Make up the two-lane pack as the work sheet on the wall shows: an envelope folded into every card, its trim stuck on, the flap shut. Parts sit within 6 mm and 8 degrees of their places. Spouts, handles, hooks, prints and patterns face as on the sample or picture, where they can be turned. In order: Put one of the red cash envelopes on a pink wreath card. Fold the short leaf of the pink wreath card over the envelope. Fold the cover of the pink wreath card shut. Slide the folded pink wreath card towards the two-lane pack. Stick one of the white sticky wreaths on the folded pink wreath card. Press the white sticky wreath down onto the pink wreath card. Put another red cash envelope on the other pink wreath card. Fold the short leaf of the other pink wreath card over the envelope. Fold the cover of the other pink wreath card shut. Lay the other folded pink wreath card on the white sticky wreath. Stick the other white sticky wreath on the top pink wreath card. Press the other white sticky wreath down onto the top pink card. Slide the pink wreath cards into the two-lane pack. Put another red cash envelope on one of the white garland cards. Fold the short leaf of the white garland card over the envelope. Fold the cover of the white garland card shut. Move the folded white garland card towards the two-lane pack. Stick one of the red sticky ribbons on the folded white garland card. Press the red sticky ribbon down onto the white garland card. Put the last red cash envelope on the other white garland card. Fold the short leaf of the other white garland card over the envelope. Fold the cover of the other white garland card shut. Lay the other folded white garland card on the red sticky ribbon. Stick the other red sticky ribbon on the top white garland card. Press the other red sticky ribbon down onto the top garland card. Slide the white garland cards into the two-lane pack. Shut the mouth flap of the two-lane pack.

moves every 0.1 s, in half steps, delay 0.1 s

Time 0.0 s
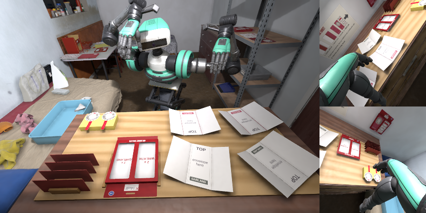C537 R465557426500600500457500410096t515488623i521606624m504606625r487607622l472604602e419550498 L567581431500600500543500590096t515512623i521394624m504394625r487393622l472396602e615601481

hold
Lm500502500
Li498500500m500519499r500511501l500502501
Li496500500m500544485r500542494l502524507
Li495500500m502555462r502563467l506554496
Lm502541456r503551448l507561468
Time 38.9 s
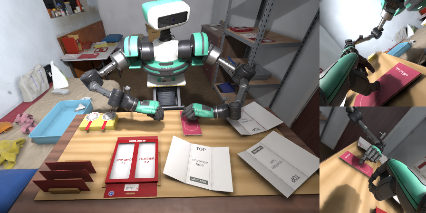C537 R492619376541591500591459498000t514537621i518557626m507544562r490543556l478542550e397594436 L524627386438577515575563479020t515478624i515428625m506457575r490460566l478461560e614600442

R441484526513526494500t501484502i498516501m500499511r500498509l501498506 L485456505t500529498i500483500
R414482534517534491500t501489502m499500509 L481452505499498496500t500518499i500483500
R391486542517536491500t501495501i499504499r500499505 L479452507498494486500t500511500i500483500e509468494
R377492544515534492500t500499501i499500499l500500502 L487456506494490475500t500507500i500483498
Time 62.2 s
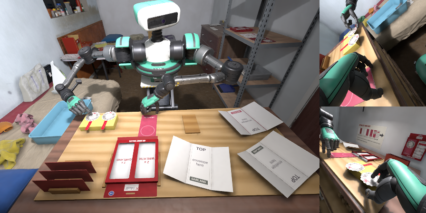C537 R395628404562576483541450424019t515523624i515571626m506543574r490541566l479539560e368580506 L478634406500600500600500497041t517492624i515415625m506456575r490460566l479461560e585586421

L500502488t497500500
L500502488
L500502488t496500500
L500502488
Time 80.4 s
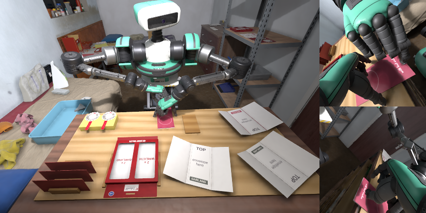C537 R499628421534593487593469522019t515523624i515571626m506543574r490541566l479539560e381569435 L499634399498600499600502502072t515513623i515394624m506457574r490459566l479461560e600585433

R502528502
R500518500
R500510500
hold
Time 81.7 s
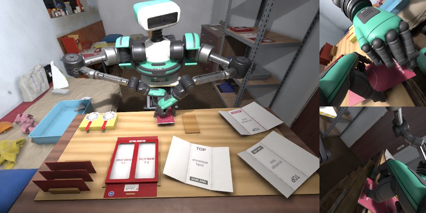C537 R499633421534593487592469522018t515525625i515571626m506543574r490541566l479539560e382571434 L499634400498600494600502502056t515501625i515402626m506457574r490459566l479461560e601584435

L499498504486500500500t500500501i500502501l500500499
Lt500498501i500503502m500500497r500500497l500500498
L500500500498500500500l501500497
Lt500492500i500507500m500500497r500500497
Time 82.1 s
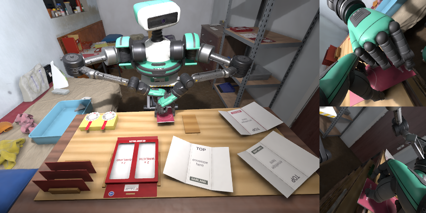C537 R499633421534593487592469522018t515525625i515571626m506543574r490541566l479539560e382571434 L498633400498599486600502502056t515501625i515403626m506456573r490459564l479461558e602584436

Li500507500m500500497r500500497l501500497
Lm500500497
Lm500500497r500499498l500499498
hold
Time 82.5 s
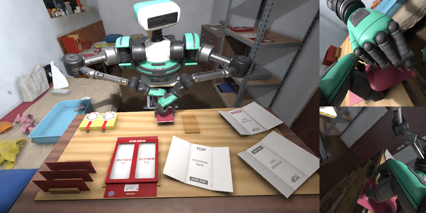C537 R499633421534593487592469522018t515525625i515571626m506543574r490541566l479539560e382571434 L499633400498599485600502502054t515500624i515404625m506456568r490459561l479461555e602584436

hold
R496492503 Lt500494501m500499499r500499499l500499499
R493482505 L500500500502500500500
R485466506 L499500494508500499500
R472454504502504500500 L498500488514500500500
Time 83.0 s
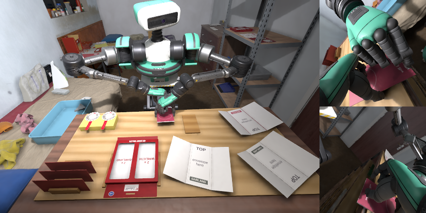C537 R499631421534593487592469522018t515525625i515571626m506543574r490541566l479539560e381570435 L499633400498599485600502502055t515500625i515404625m506456567r490458560l479460554e602584436

R449448486510516496500 L497498478522502500500
R424448470515526495500 L496498474527502502500
R398454460521534493500 L491498471529502501500
R383462464525538492500 L483500472526502500500
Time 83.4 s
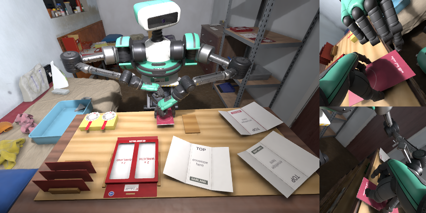C537 R487620418535593489594466508018t515525625i515571626m506543574r490541566l479539560e370571453 L498633396498600501600502501055t515500625i515404625m506455567r490458559l479459554e597586431

R373478480525538490500 L470498475518502501500e458502464
R371490494521534491500 L456496479510502500500
R369496505518532489500e492524653 L448496480504502499500
R367500507516530489500e505526643 L444496481502504500500
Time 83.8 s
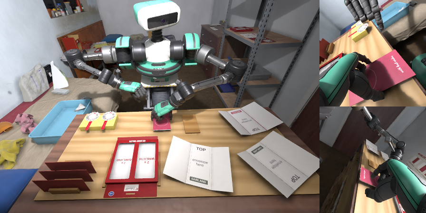C537 R462616414540592494589460480018t515525625i515571626m506543574r490541566l479539560e364576483 L491633392498599513600502500055t515500625i515404625m506455567r490458559l479459554e588586423

R366502499516530487500e515526617 L444496481
R366502487516530487500e518522588 L447496482500502500500
R365502481516530487500 L459498486
R365506481514530486500 L474500492500502500500
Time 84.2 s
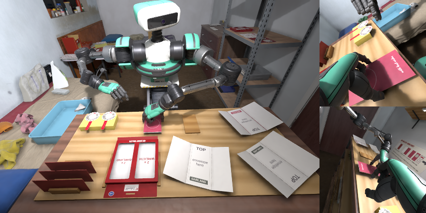C537 R436616413547588495579456457018t515525625i515571626m506543574r490541566l479539560e367580503 L481632388499599514600502498055t515500625i515404625m506455567r490458559l479459554e579587418

R367506481514532484500 L487498494
R369512481513536482500
R376520484515540479500e509510521
R386528486513540478500e509516517
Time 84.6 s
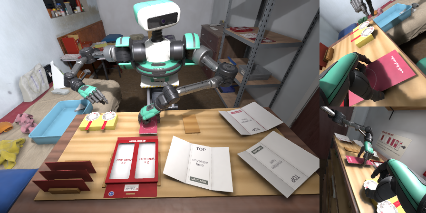C537 R410617409556582490560452437018t515525625i515571626m506543574r490541566l479539560e369582510 L478632387499599514600502497055t515500625i515404625m506455567r490458559l479459554e577587417

R415532489509530482500e504516510
R446534492504520489500e503516504
R475526496e504518501 Le502502500
R492520499502504500500e505518503
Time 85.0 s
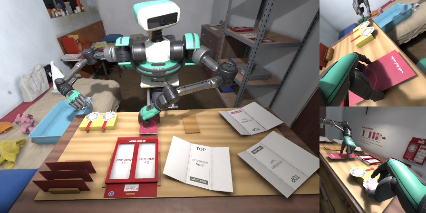C537 R395623407563576484541450424018t515525625i515571626m506543574r490541566l479539560e370586511 L478632387499599514600502497055t515500625i515404625m506455567r490458559l479459554e577587417

R500508500
hold
hold
hold
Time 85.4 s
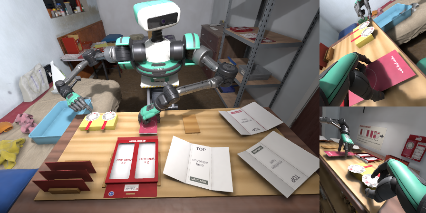C537 R395625407562576484541450423018t515525625i515571626m506543574r490541566l479539560e370587511 L478632387499599514600502497055t515500625i515404625m506455567r490458559l479459554e577587417

R502504498 L501502492504500497500
R503508493 L499504484509500494500
R504514487 L498506472513500494500
R505518481 L498508464513500494500
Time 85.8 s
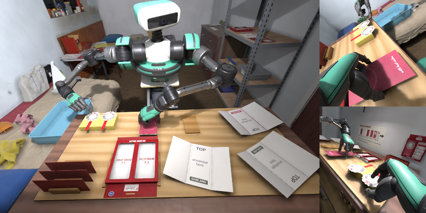C537 R395626406562577484541450423018t515525625i515571626m506543574r490541566l479539560e370587509 L478633385501598518600499498055t515500625i515404625m506455567r490458559l479459554e573587416

R504514477 L500506462510500496500
R504506477 L501504467
R505500481 L500502478502500500500
R504500487 L500502488502500500500
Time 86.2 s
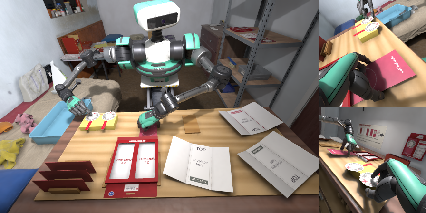C537 R396629402562577484541451423018t515525625i515571626m506543574r490541566l479539560e368586505 L478634378503597523600498497055t515500625i515404625m506455567r490458559l479459554e568588414

hold
hold
hold
R498500502t500506500i500495500 Lt500497500i500503500
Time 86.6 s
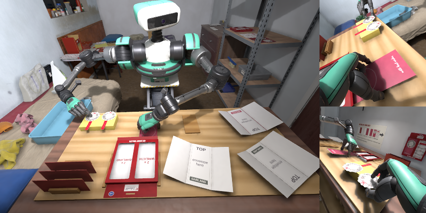C537 R396629401562577484541450423018t515525625i515571626m506543574r490541566l479539560e368586504 L478634377503597524600498497055t515500625i516404625m506455567r490458559l479459554e567588414

R497500505 L500500498t500499500i500501500
R497498507t500506500i500495500 Lt500501500i500499500
R497494507t500505500i500495500 Lt500502500i500498500
R497492505t499505500i500495500 L500500500t500502500i500498500
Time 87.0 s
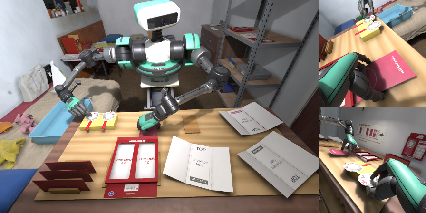C537 R396628402562577484541450423009t516531625i516566626m506543574r490541566l479539560e368586505 L478634377503597524600498497057t515502624i516403625m506455567r490458559l479459554e567588414

R497492505t499505500i500494500 L500498500t500503500i500497500
R497492505t500506500i501494500 L502490500t500508499i499492499m500501503r500500502l500500502
R497494505t500506500i500494500 L506480499498500500500t500508499i499492498m500501505e506484499
R499496504t500506500i500494500 L525468494494500499500t500506499i499496499m500500505
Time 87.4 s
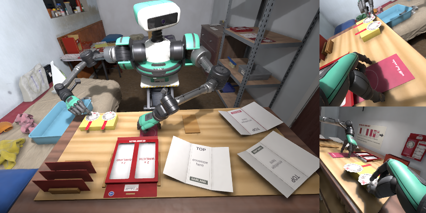C537 R395627402562577484541450423000t515537625i516559626m506544574r490541566l479539560e369586506 L478633376503597524600497497067t515508624i516396624m506456568r490458560l479460555e567587413

R499498504t500505500i501494500 L551464488486500498500i500499500m500500504r500500502l500500502
Rt500507498i501494498r500500499 L584466480477500498500m500500503
R500498502502500502500t502517493i503483493m500500497r500500497l500501498 L609472474469502499500r499500502l500500502e589480534
R502496500507500505500t503528486i505473486l500500497 L619476471467502499500r499500502e592480544
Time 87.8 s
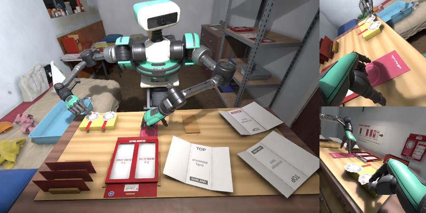C537 R395627403562577484541450423000t515540625i516555626m506544574r490541566l479539560e369586507 L490627373504599513600496498072t515512623i515394624m506456574r490458563l478460557e580583418

R502494498513500508500t503533483i506471483m500500497r500500497l501500497 L613478474469502497500e582484545
R499492496518500509500t503531484i506471483m500500497r500500497l501500497 L586484480477500498500l500501501e559490537
R499490496520500511500t502528485m500500497r500500497 L557488487486500498500r500501501
R499486496515500508500t502527486i506469483m500500497r500500497l500500498 L527492494492500499500
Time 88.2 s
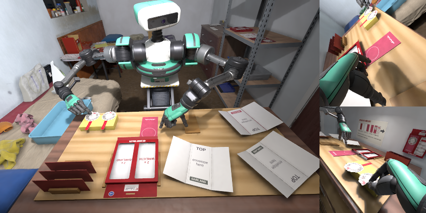C537 R395626402558581491543460419000t516544624i516555626m506544570r490541562l479539556e368583505 L510623368505600494600495498072t515512623i515394624m506456574r490458564l478460558e593580426

R500486500509500505500m500500497r500500497l500500498 Ll501500501
R502486502t502518492i504476489m500500497l500500498 Lr500501501l501500501
R502486502t502510496i503484493m500500497r500501497l500501498
R502490502t501509497m500500497l500501498
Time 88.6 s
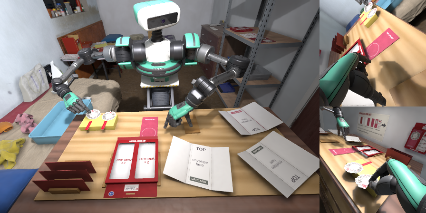C537 R395624403556583496544466417000t515546623i517555626m506544566r491540559l479539553e367582504 L512622367505600491600495498072t515512623i515394624m506456574r490460566l479461559e594580426

Rt501509497m500500497
R500496500m500501498r499501499l500501499 L500500500
R500498500t503511496i499486494r499501499
hold
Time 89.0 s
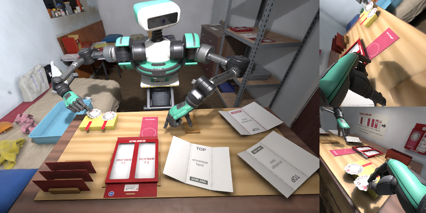C537 R395622403556583495544466417000t513544624i520552625m506544563r490542557l478541551e367581505 L512622367505600491600495498072t515512623i515394624m506456574r490460566l479461560e594580426

Rt506512496r500501499l500501499
hold
R500494500t507510497i499489496
R500484500t507508497i499491497
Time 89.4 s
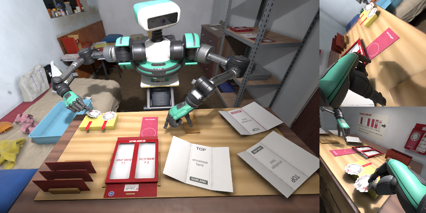C537 R395622403556583495544466417000t513544624i519553625m506545563r490543556l478542551e367581505 L512623367505600492600495498072t515512623i515394624m506456574r490460566l479461560e594580426

R500470500t507507497i499492497
R502454500t507506498i501494498l500500501
R515446495505502503500i501495498m500500501r500500501
R538446486509508507500t506506498
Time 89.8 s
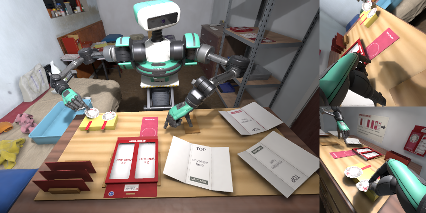C537 R395616402555583495544466417000t513543624i517553625m506545563r490543556l478542551e367581505 L512623367505600492600495498072t515512623i515394624m506456574r490460566l479461560e594580426

R573458474514514512500m500500502r500500501l501499501
R603472463519522517500i500495498r500500501l501499501e489478469
R623482456524526521500l501499501e485476442
R626484453521530519500t505507498i500494498
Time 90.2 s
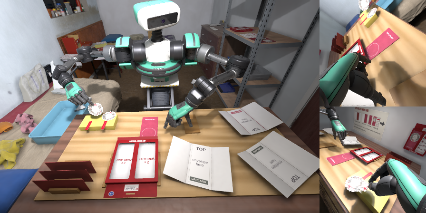C537 R411609397547588500537480409000t514542624i517554625m506545565r490543557l478541552e365576499 L512622367505600492600495498072t515512623i515394624m506456574r490460566l479461560e593580426

R623494456516532514500t505508498i501493498
R613496458509534507500t505509497i501491497m500500499r500500499l500501499
R601502459504536499500t505510497i502490497m500500498
R594506454499538496500t505511496i502489496r500501498
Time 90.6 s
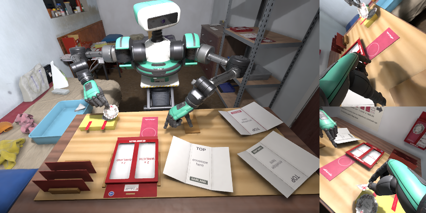C537 R434608388539592500518492402000t515543624i516554626m506545564r490542557l478541552e364573480 L512623367505600492600495498072t515512623i515394624m506456574r490460566l479461560e594580426

R593508449495536495500
R591508449495534493500
R584512456490526487500
R571518464485516482500
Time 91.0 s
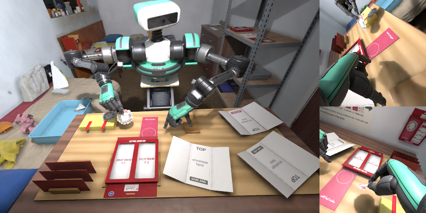C537 R453609378541590489495490401000t515543624i517553626m506545563r490543556l478542551e367574460 L512623367505600492600495498072t515512623i515394624m506456574r490460566l479461560e594580426

R559522474478502475500e513514468
R550526484471492470500
R544528497467484469500
R542530509469482469500
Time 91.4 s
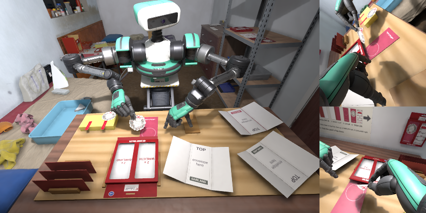C537 R465613373556579475492475404000t515543624i517553626m506545563r490543556l478542551e369579456 L512623367505600492600495498072t515512623i515394624m506456574r490460566l479461560e594580426

R534526513474486474500
R524520508481490481500
R514510502488494488500t505510497i501492497
R506504499t503506498i500495498
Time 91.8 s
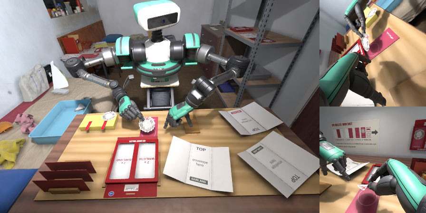C537 R472617375570564469496461408000t515543624i517553626m506545563r490543556l478542551e369585457 L512622367505600491600495498072t515512623i515394624m506456574r490460566l479461560e594580426

R502500498498500498500t503505499i500496499m500500501r500499501l500499501
Rm500500502r500499502
Ri501495498m500499503r500499502l501499502
Rr500499502
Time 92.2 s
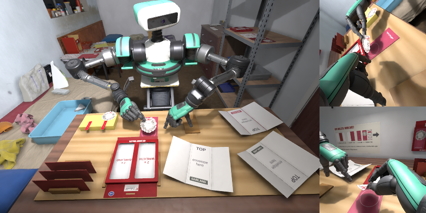C537 R473617374572563469496459409000t515542624i516554626m506545564r490542557l478541552e369585457 L512623367505600492600495498072t515512623i515394624m506456574r490460566l479461560e594580426

Lt518491502i501494497m500500505r500500501
Lt548461497i504482491m498490532r500500517l500501506
Lt559431479i509469480m497447551r497473548l496493529
Lt537412460i509468477m498402529r492422546l487461543
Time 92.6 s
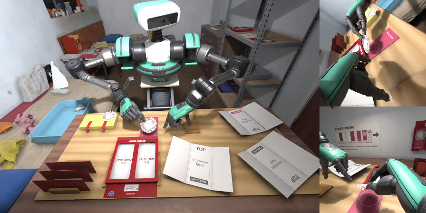C537 R473617374571563469496459409000t516543624i516554626m506544566r490541559l479540553e369585457 L512623367505600492600495498056t550491624i518385620m505454596r490461577l479461564e594580426

Lt496419454i507479482m500403494r493402515l479425523
Lt478449470i503491491r496424484l484426496
Lt485482490i502497496m501489492r500475487l494464489
Lt494498502i501503502m500509507r501496497l500490493
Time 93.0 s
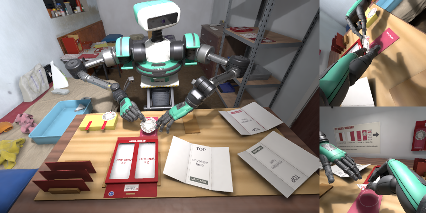C537 R473617374571563469496459409000t516543624i516554626m506544566r490541559l479540553e369585457 L512623367505600492600495498030t562400576i526359600m504350606r482362604l459386593e594580426

Lt495507510i502509509m500552521r502528516l501507505
Lt487513515i502522517m501595496r505577507l508542512
Lt478518515i502526518m501592455r507596467l517575489
Lt479515508i501519511m501554442r505567441l517566460
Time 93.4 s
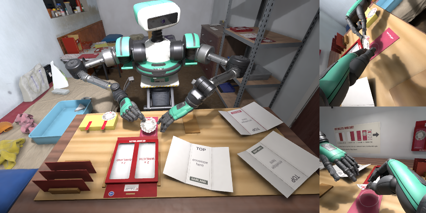C537 R473617374571563469496459409000t516543624i516554626m506544566r490541559l479540553e369585457 L512623367505600492600495498003t555406586i528368609m505407626r485396620l461397600e594580426

Lt485510503i500511506r503523452l514532452
Lt494502500i500505502l505504472
Lt498502500m500500494r500500496l500500494
R500502500 Lt500502500m500499495r500499495l500499497
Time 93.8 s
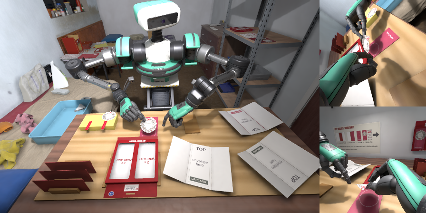C537 R473617374571563469496459409000t516543624i516554626m506544566r490541559l479540553e369585457 L512623367505600492600495498000t533420594i529390621m506461568r491463563l478463556e594580426

R498510500500506498500
R498520498499514496500
R499530494499516496500
R500536490499514496500
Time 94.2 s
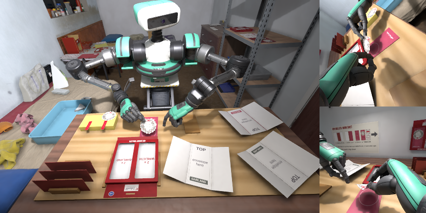C537 R473619374571562466491459409000t516543624i516554626m506544566r490541559l479540553e369587457 L512623367505600492600495498000t533422594i529390621m506460564r491462558l478462554e594580426

R499536494 L496502501
R498532502 L488504500
R497528509 L476508500
R498530512 L463512498
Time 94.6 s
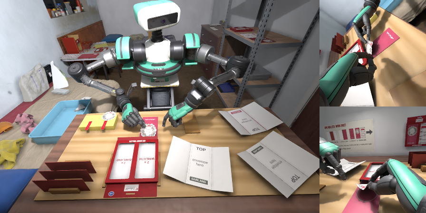C537 R472627373570560461485459410000t516543624i516554626m506544566r490541559l479540553e371592456 L511623367505600491600495498000t533422594i529390621m506460564r491462558l478462554e592581425

R498526511 L455516497
R499520506 L455516497
R501510504 L465512499
R500504502 L476506500
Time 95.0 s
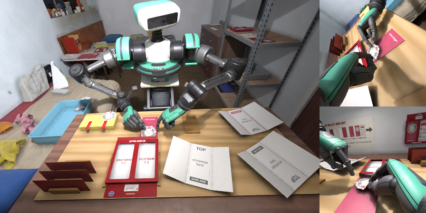C537 R472632375570560461485459410000t516543624i516554626m506544566r490541559l479540553e371594457 L503626366505600492600494498000t533422594i529390621m506460564r491462558l478462554e587582422

L490502500500500500500
hold
L500500500
hold
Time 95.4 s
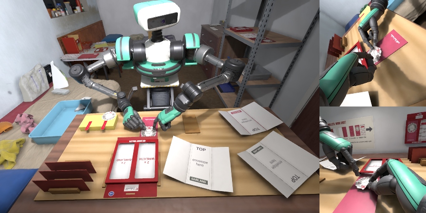C537 R472632375570560461485459410000t516543624i516554626m506544566r490541559l479540553e371594457 L501627366506600492600494498000t533422594i529390621m506460564r491462558l478462554e586582421

hold
L500504500
R500500500500498500500 L498508500
R500500498500496500500 L494518501
R498502498500496500500 L492522501e496502499
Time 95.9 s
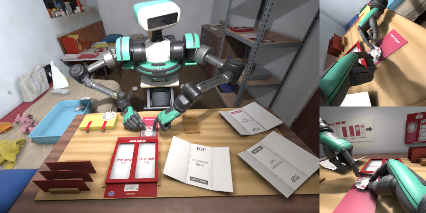C537 R472632375570561462486459410000t516543624i516554626m506544566r490541559l479540553e371594457 L500628366505600492600494498000t533422594i529390621m506460564r491462558l478462554e586583421

L494526501
R500502500 L498522500
L502522500
L506518499
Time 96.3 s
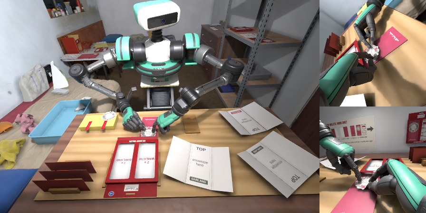C537 R472633375570561463487459410000t516543624i516554626m506544566r490541559l479540553e371593457 L499633366505599492600494498000t533422594i529390621m506460564r491462558l478462554e585584421

L506518501
L506520501
hold
hold
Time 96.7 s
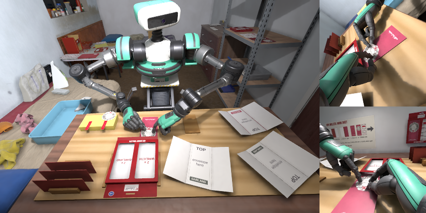C537 R472633375570561463487459410000t515543624i516554626m506544566r490541559l479540553e371593457 L500634366503600492600497498000t533422594i529387620m506460564r491462558l478462554e586585422

R500500500
Li499504502
Li499505502
Rt501503499i500497499 Li499506503
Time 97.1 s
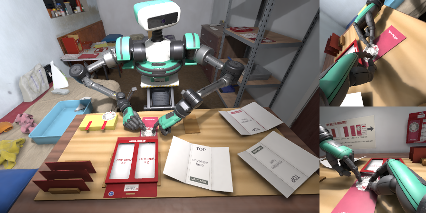C537 R472633375570561463487459410000t515543624i516554626m506544566r490541559l479540553e371594457 L500634366502600492600498498000t533422594i529387620m506460564r491462558l478462554e586586422

R500498498t501500500i500499500 Li499507503
R499498496t500499500i500501500 Li499507503
Rt500498500i500502500 Li499508503
R497498494t501498500i500503500
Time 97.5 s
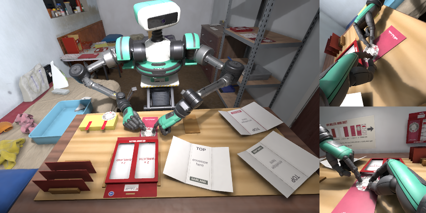C537 R472632375570561463487459410000t515541625i516555626m506544566r490541559l479540553e371593457 L500634366502600492600498497000t533422594i529387620m506460564r491462558l478462554e586586422

R497498494t501497500i500503500 Li499509503
R499498494t500491500i499506500m500500502r500500502l500500502
R499498494t500491499i499504500m500500505r500500503 Li499510504
Rt500491499m500500505r500500504
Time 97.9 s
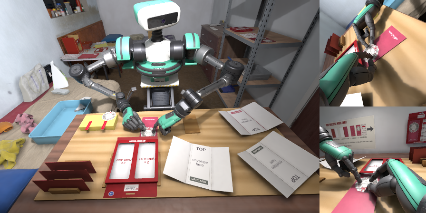C537 R472632374570561463487459410001t515536625i516560626m506544567r490541560l479540554e371593456 L500634366502600492600498497000t533422594i529388620m506460564r491462558l478462554e586586422

R498500498m500500505l500500502 Li499510504
R494500503t501495500m500500502 Li499511503
R491500508m500500502r499500502l500500502
R487498510t501497501l500500502
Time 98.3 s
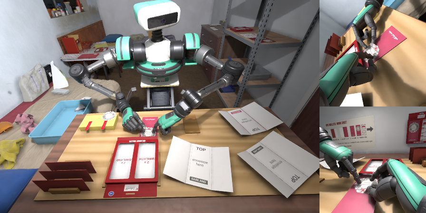C537 R471632373570561463487459410007t515530623i516561626m506544573r490541563l478540557e371593457 L500634366502600492600498497000t533422594i529388621m506460564r491462558l478462554e586586422

R484496513 Li498512504
R478494516t500499501m500500501r500499501
R473490519t500501500l500499501 Li497514505
R471488519t500502500 Li496515505
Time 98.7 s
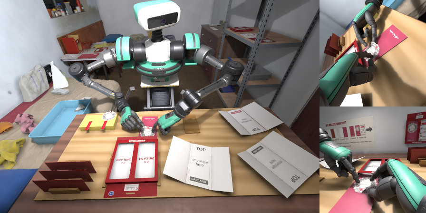C537 R468631376570560463487459410009t516528625i516561626m506544574r490541565l478540558e369590461 L500634366502600492600498497000t533422594i531387620m506460564r491462558l478462554e586586422

R480492513t500503500r500500501 Li496515505
R489496506t499503500l501500501 Li496515505
Li496516505
hold
